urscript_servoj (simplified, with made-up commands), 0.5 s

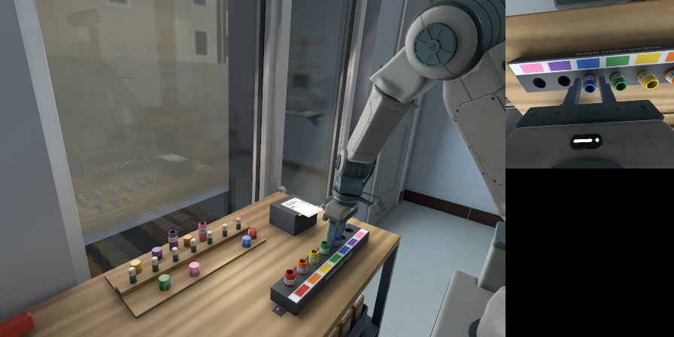R joints 66 29 -46 128 43 33 -54, -42 -396 53, 0 -10 -99, 100 0 0, 34. Torso joints 465. Base. Camera 610 -119 485, -70 -63 -33, -67 74 2
servoj([1.1595, 0.4983, -0.7997, 2.2281, 0.7499, 0.5766, -0.9501])
rq_move(177)
set_torso([0.465])
set_base([0.000, 0.000, 0.0000])

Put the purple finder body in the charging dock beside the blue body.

servoj([1.0062, 0.4229, -0.9346, 2.1541, 0.5847, 0.7081, -0.7563])
set_base([0.000, 0.000, -0.0001])
